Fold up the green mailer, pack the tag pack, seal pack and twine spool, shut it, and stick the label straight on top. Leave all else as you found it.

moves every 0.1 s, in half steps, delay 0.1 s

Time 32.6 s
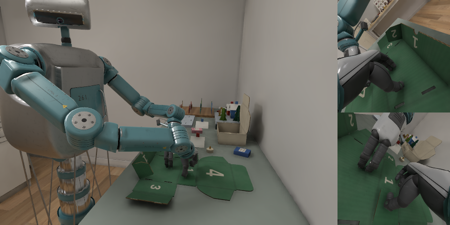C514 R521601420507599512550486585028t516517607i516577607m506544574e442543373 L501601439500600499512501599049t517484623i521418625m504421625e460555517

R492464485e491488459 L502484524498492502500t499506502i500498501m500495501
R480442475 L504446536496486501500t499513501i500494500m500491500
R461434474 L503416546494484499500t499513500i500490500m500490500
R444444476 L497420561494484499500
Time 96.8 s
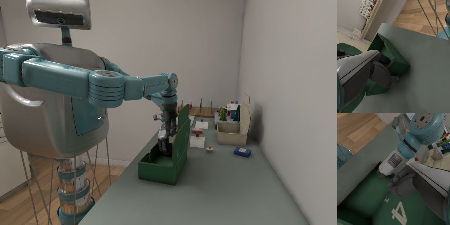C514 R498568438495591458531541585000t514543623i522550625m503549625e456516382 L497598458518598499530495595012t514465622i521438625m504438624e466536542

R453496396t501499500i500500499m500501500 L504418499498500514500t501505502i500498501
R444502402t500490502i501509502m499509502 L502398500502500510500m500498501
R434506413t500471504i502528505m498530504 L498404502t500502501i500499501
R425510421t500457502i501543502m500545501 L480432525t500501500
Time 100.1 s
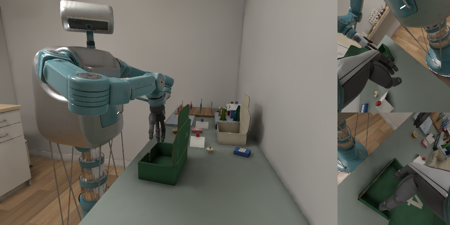C514 R488569431496590458528542587088t515494624i521595627m504599626e450517364 L491569517510599497527500596020t515471624i521435626m504435625e459518598

B520559512
B521562513
B522564513
B523565513
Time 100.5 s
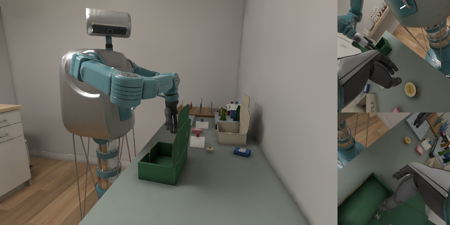C514 R504569460498590457524542588088t515494624i521595627m504599626e468517391 L503569545510599497523500597020t515471624i521435626m504435625e468518625

B523566513
B523566514
L500500500 B523565514
B522564513
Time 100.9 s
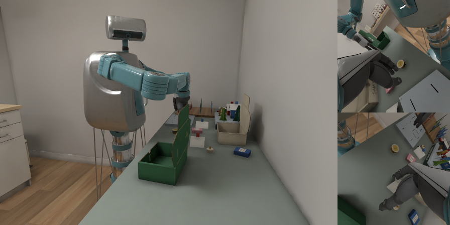C514 R520569492500590457521542588088t515494624i521595627m504599626e487517422 L516569577510599498519500598020t515471624i521435626m504435625e476518656

B521562512
B520559512
B519556512
B518552511
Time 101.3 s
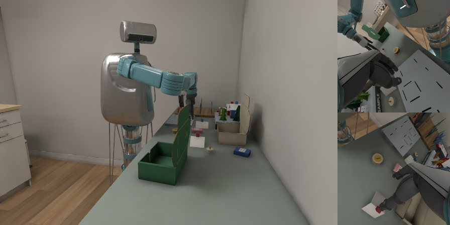C514 R531569519501590457517542589088t515494624i521595627m504599626e503517451 L524569604510599498516501599020t515471624i521435626m504435625e484518685

B517547509
B515542508
B513536508
B511531507
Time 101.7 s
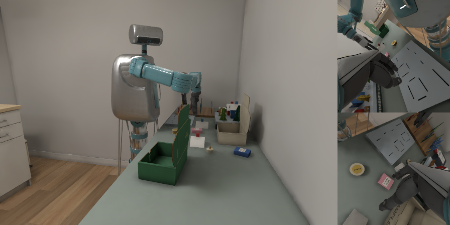C514 R542569545502590457514542590088t515494624i521595627m504599626e515517475 L532569630510599498512501599020t515471624i521435626m504435625e488518707

B509525505
B507518503
B504511502
B502505501
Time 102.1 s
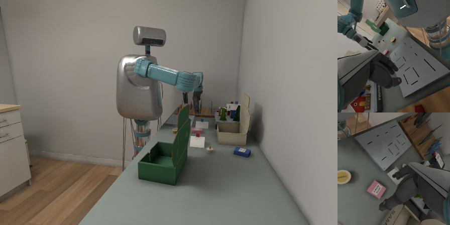C514 R546569557503590457513542590088t515494624i521595627m504599626e521517487 L536569642510599498511501599020t515471624i521435626m504435625e491518719

hold
hold
hold
hold
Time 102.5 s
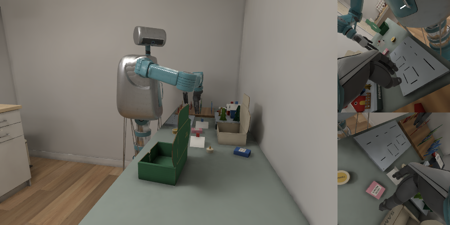C514 R547569557503590457513542590088t515494624i521595627m504599626e521517488 L536569642510599499511500599020t515471624i521435626m504435625e491518721

R483500484
R467500469
R461500460
R463500459
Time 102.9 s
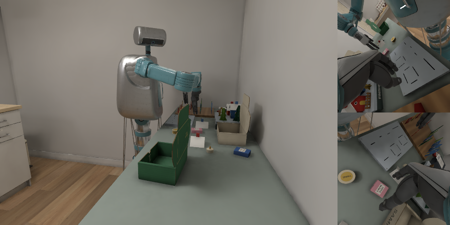C514 R542569553503590458513542590088t515494624i521595627m504599626e519517485 L536569642510599498511500599020t515471624i521435626m504435625e491518721

R467500459
R471498456
R474498453
R476500451500502500500
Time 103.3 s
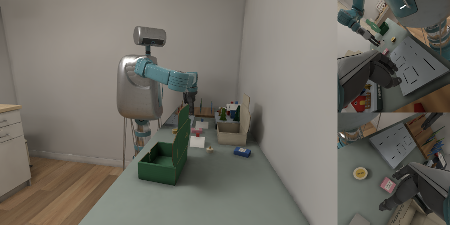C514 R535569544503590458513542590088t515494624i521595627m504599626e511515476 L536569642510599498511500599020t515471624i521435626m504435625e491518721

R482500448502510498500
R488500447502518498500
R496500446503528495500
R501500445505534493500
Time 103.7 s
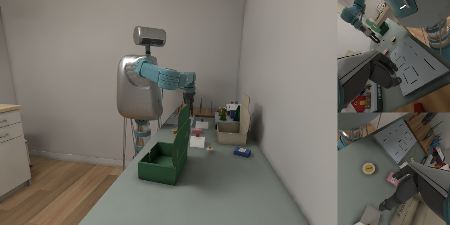C514 R532569533501591459522540589088t515494624i521595627m504599626e499513468 L536569642510599498511500599020t515471624i521435626m504435625e491518721

R506500446507538491500
R510498446505538491500
R514500447505538493500
R520500448507538493500
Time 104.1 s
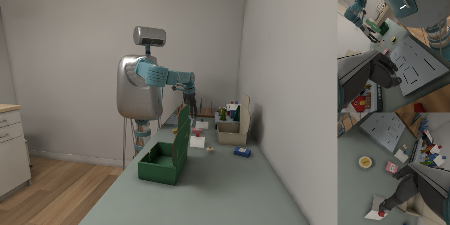C514 R533569521496593463548535580088t515494624i521595627m504599626e486509461 L536569642510599498511500599020t515471624i521435626m504435625e491518721

R524500450507538493500
R527500451505538491500
R529500453505536491500
R531502455505536491500
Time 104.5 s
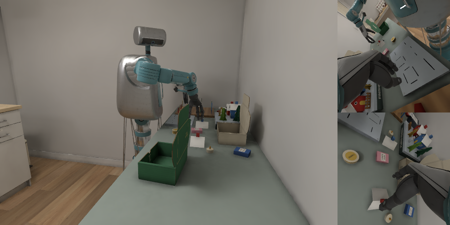C514 R538569511491595469571528565088t515494624i521595627m504599626e477506458 L536569642510599498511500599020t515471624i521435626m504435625e491518721

R534502456505538491500
R536502458505538493500
R538500458505538493500
R538502460507538491500
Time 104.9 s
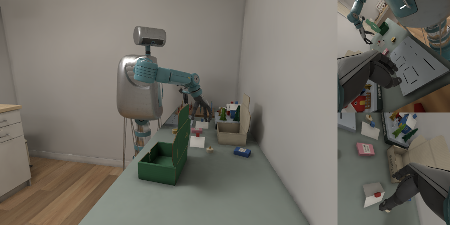C514 R545569502489596476588521543088t515494624i521595627m504599626e474505458 L536569642510599499511500599020t515471624i521435626m504435625e491518721

R538502462507538491500
R540502461505536491500
R541502463505536491500
R541504465505538491500
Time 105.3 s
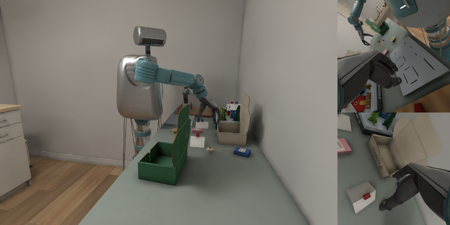C514 R553570494489598483597514518088t515494624i521595627m504599626e475505458 L536569642510599499511500599020t515471624i521435626m504435625e491518721

R541504467505538491500
R543504467505538491500
R543504467505536491500
R543504467505536491500e523506506
